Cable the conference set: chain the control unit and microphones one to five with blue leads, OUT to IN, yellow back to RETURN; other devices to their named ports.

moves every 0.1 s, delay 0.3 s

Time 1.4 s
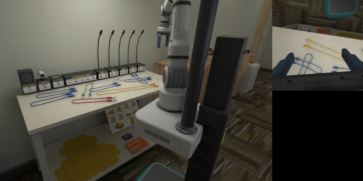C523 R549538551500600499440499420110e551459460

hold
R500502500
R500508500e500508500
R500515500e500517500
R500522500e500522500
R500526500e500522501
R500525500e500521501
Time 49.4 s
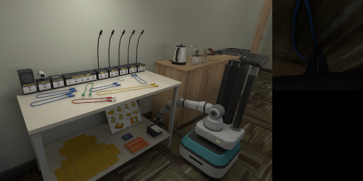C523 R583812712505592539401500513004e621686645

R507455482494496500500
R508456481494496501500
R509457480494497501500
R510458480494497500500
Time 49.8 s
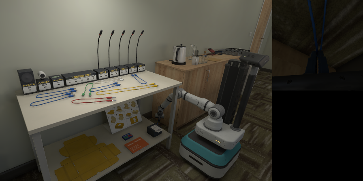C523 R586792705503595531400500508004e622662645

R510459479494497499500
R511460478494498500500
R512462477495498500500
R513463476495498500500
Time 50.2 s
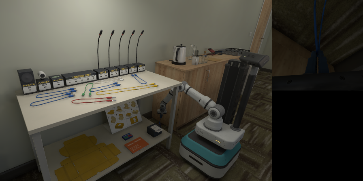C523 R590774697501597524400500503004e626642642

R512464475495498500500
R512464476496498500500
R512465478496498499500
R512465480496499499500
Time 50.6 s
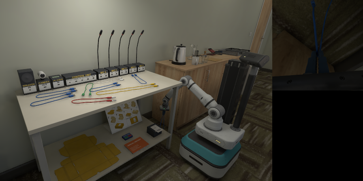C523 R596758687499599517400499500004e632625635

R511465481497499500500
R510465483497499500500
R510465485
R509466486498499500500
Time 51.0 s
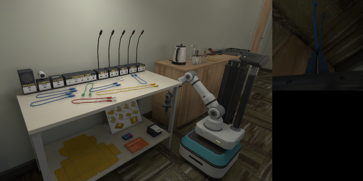C523 R601743678499599513400500498004e639611628

R508466487
R507466489498500500500
R507466490
R507467491
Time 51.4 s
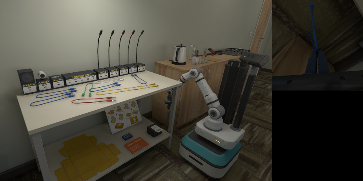C523 R605726671499600510400499497004e646600619

R507467491499500499500
R507467491
R507467490499500500500
R506471491499500500500
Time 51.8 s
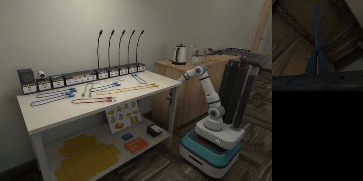C523 R608714668500600508400500497004e654592611

R505478494
R503488497
hold
hold
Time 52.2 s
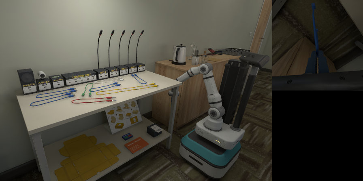C523 R611701664500600507400500497004e660587603

R500500500
hold
hold
hold
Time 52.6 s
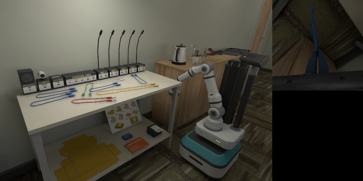C523 R611700664500600507400500497004e661587603

hold
hold
hold
R500499500
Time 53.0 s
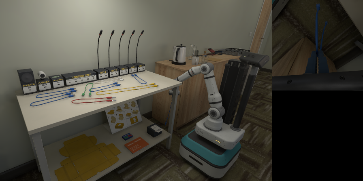C523 R611700664500600507400500497004e661587603

R500497500
R500493500e500494500
R500490500e499489501
R500487500e499485501
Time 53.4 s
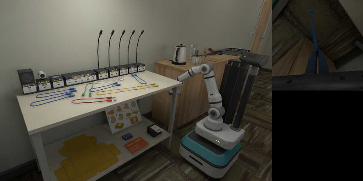C523 R611700664500600507400500497004e661587603

R500484500e499483501
R500480500e500480500
R500477500e500479500
R500474500e501478499
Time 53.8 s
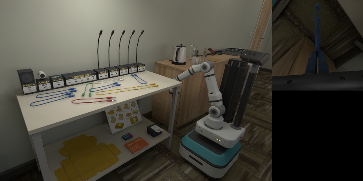C523 R611694664500600507400500497004e661581603

R500473500e502478498
R500477500e501479499
R500480500e500480500
R500480500e500480501
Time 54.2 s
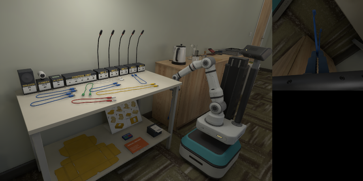C523 R611683664500600507400500497004e661571602

R500479500e500480500
R500481500e500480501
R500480500e500480501
R500480500e500480501
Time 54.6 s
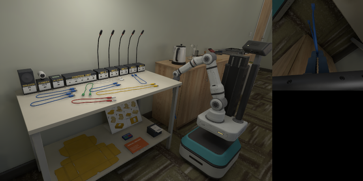C523 R611674664500600507400500497004e661562602

R500479500e500479500
R500480499e500479500
R500480499e500479501
R500478500e500479500
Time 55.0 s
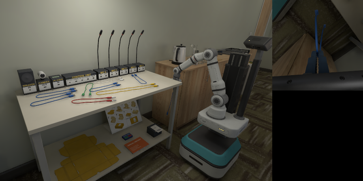C523 R611666664500600507400500497004e661553602

R500478500e500479500
R500478500e500479500
R500479500e500479501
R500479500e499479501
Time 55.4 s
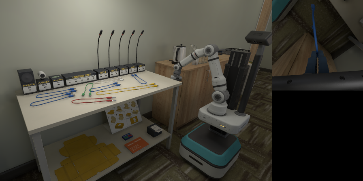C523 R611656664500600507400500497004e661544602

R500479500e500479501
R500479500e500479501
R500478500e500479500
R500479500e500479500
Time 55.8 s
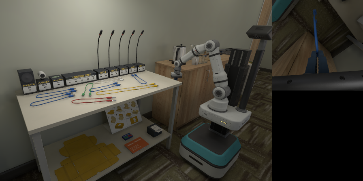C523 R611647664500600507400500497004e661535602

R500479500e500479500
R500478500e500479500
R500478500e500479500
R500478500e500479500
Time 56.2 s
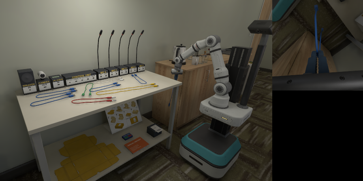C523 R611637664500600507400500497004e661526602

R500479500e500479500
R500480500e500480501
R500480500e500480500
R500480500e500480501
